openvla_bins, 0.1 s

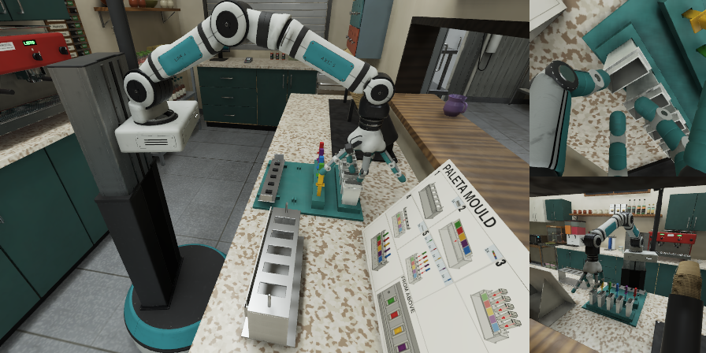R 289 -10 791, 0 84 54, 17 -53 83, 36, tips 0 -26 147, 113 -37 129, 15 21 146, -15 21 146, -112 -36 130. Base. Camera 561, 0 -84 -54

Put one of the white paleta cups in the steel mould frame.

128 134 132 128 128 128 58 128 128 128 128 128 128 128 128 128 128 128 128 128 128 128 128 128 128
